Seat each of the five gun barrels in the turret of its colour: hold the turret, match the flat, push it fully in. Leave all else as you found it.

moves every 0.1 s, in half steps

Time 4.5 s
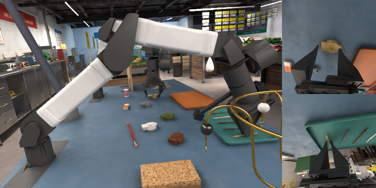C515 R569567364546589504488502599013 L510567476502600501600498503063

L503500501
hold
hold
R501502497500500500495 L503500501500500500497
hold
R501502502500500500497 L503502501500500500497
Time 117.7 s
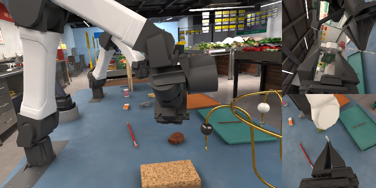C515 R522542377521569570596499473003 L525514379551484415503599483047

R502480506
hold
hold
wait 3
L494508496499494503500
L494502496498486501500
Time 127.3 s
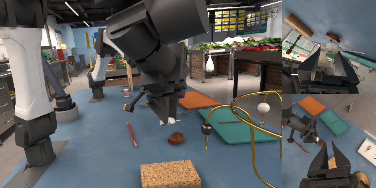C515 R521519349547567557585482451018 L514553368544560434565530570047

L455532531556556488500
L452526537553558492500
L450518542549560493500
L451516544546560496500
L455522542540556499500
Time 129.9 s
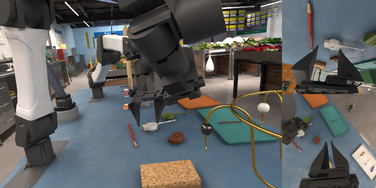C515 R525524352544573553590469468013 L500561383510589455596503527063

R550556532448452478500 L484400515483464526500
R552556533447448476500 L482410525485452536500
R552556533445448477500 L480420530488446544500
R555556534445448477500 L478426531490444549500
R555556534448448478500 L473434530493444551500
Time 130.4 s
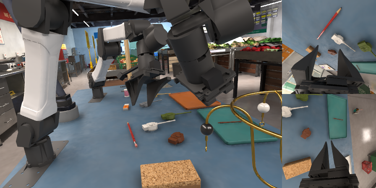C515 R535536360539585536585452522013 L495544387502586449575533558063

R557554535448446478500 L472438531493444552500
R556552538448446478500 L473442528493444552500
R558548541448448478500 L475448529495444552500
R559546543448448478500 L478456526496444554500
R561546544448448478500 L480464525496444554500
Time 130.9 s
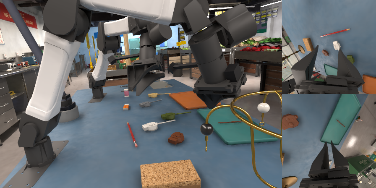C515 R546546368542589519560457568013 L489535392491583445529555578063

R563542548448446478500 L482468525496446554500
R562538552448448478500 L485472526497446551500
R562536557448448478500 L486472525498450548500
R559536560448448478500 L488472522498456544500
R555538560450452479500 L492476518499466535500
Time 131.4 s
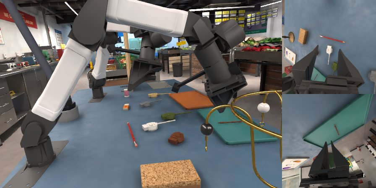C515 R557553378550587505527479594013 L487532397483579441483557580063

R547542557456458483500 L495480515498474527500
R531552545465468488500 L497486510498484516500
R518560534474476493500 L498488505
R509554522483486496500
R503546512
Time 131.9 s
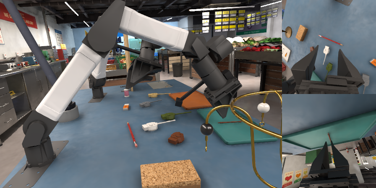C515 R563562386557582497504501600013 L486531398481577439467553578063

R499536503
R497530499
hold
hold
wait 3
R497526499497500503500
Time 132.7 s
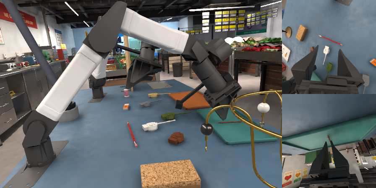C515 R563564387558581497504502600013 L486531398481577439467553578063

R496530500497502503500
R494534500
R494536502
R495534504
R497530503
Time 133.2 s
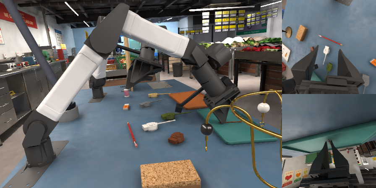C515 R563567387558581496504502600013 L486531398481577439467553578063

R496526502
R494524500
R494518500
R496510500499500503495
hold
R496510502501500502497
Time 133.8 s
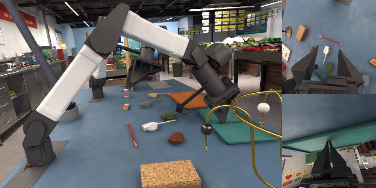C515 R563567387558581496504502600006 L486531398481577439467553578063

hold
hold
hold
R499492503500500500500 L499490498496500502497
R501472502 L497494493
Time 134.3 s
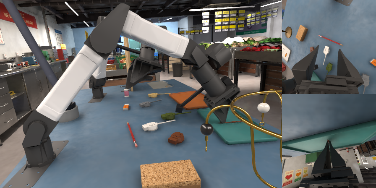C515 R563567387558581496504502600004 L485531398480577439468554578060

R498452496503500501500 L498496486498500501497
R491432489504498500500 L501498480497500499497
R472426473509494507500 L498500473497502497497
R448426452512492514500 L493504468498504496497
R419436434518490523500 L491508467499504498497
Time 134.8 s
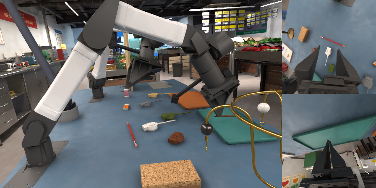C515 R557558382551586501501498600004 L485530395481576438469555578052

R387452425525486529500 L491508467499504498497
R361468429531486535500 L491506467499502498497
R348478441536486535500 L491504467498502496497
R343478454541488533500 L491502467498502496497
R339474464546490529500 L491502467498502496497
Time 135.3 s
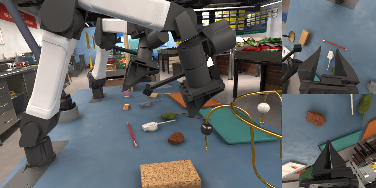C515 R532553369531592523496477597004 L482531390480576438471556578046

R337470476553494524500 L491502467498502496497
R336470489558498520500 L489502468498502496497
R335472504562502516500 L489504468498504496497
R339474518565506510500 L487504469497504497497
R345474533569512504500 L489508468497502497497
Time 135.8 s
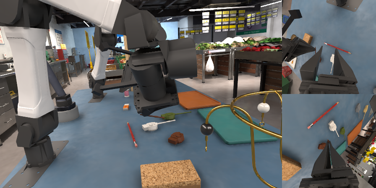C515 R495547367518575563502436576004 L479531384480575437475558578037

R355472542571518499500 L486512467499502498497
R380472545564522493500 L488518466499502498497
R406476540555522491500 L490524465499500498497
R437482532539518490500 L491532473500500500497
R463488520526512494500 L492534481503500501497
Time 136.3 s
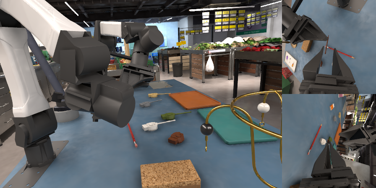C515 R474543374531545584508411545004 L477534378480575437476559577030

R481492512 L494530490504500500497
R490494506 L496526495505498502497
L497522497503498503497
L497522497503500503497
L495520498503500501497
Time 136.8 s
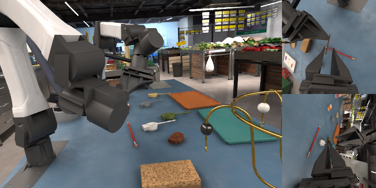C515 R473542375533542585508410542004 L477535378480575437476558578024

L497516497503500501496
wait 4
L496516495
L496518491502500499500
L498524484501500497500
L498530479
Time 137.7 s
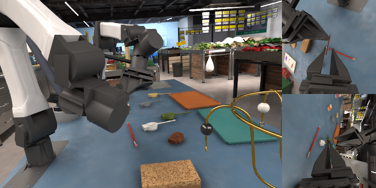C515 R473543375533542585508410542004 L477536377480575437476559577020

L497534477501498497500
L497532477
L498526479
L498528484502500499500
L498524490
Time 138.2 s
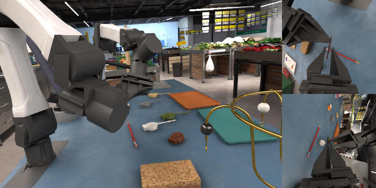C515 R473543375533542585508410542004 L476540373481575437477559577020

hold
hold
L500508494
L500502494499500498500
L500494496497500499500
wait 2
L498494494497500499493
hold
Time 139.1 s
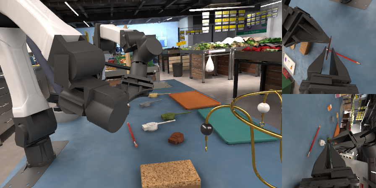C515 R473543375533542585508410542004 L476541373482575437477560577013

hold
L500496496497500499496
hold
L497494497499500498497
hold
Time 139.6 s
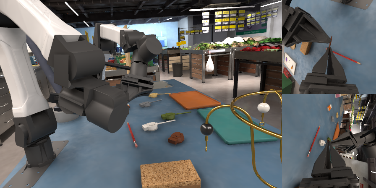C515 R473543375533542585508410542004 L476541373482575436477560577004

L499496498
hold
L499496498500500500497
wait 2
R497496503502502499512 L497496497499500498504
hold
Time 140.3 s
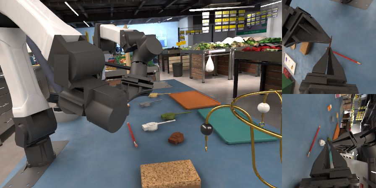C515 R473542375533542585508410542008 L476541373482575436477560577004

L499496498
R498498501
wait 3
R500494496
R503488486
R509480475497498503500
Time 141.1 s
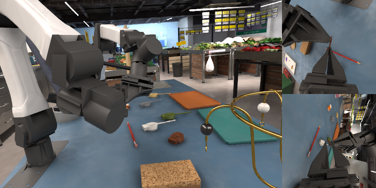C515 R473542375533542584508410542016 L477541373482575436477560577004

R522472463490496508540
R534466456481494516540 L497492499497500499500
R543462452471492525537 L500486500496500495500
R559460454460494534500 L507476501490500487500
R572460460449496540500 L515462505483500479500
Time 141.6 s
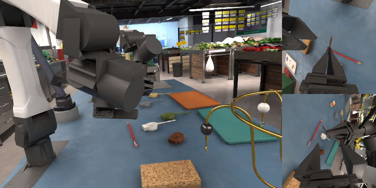C515 R480535366524557578517418555064 L477540373483574435478561576004

R583472471443504540500 L523442510473500466500
R589488479441512541500 L532426515467498455500
R594514488441518541500 L538414525460496445500
R601540493442522539500 L541408533456492440500
R604566501441526535500 L537404543455490438500
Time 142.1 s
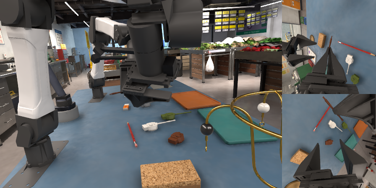C515 R498534361506588546541455580064 L483527376505559420500580560004

R607584508439528531500 L531404545455488438500
R603594514442526522500 L519406536459488441500
R594600518450524514500 L509408518460488445500
R565596517460520508500 L504418500467488455500
R543586515470514506500 L498432484472490464500
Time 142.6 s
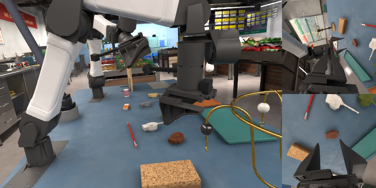C515 R517553363496600509560495580064 L488509381531527409531588536004

R523566510482508503500 L494452474479494476500
R514548507 L497468471487496484500
L501482480493498492500
hold
hold
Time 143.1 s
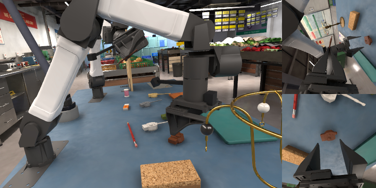C515 R521560365497600502563501578064 L487503377536516408538587530004

R496516500
hold
hold
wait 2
R496522500
R496530500
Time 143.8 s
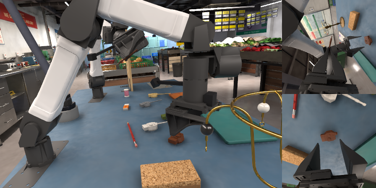C515 R520560365496600502563501578064 L487503377536516408538587530004

R496542500498502505500
R497548499
R497546497497502503500
R495540498496500502500
hold
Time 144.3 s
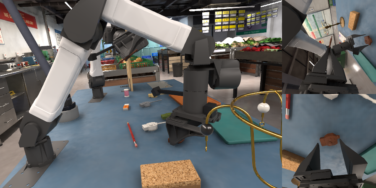C515 R520568364495600501563502577064 L487503377536516408539587530004

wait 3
R500508500
R502504499500500500500
R502502499
hold
hold
R502502499500500500497
hold
R503502501500500500497
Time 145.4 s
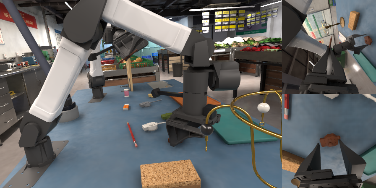C515 R520568364495600501563503577059 L487503377536516408539587530004

R503502501499500498497
R502502499499500498497
R502502499500500500497
R500502500498500501497
R500502500498500501497
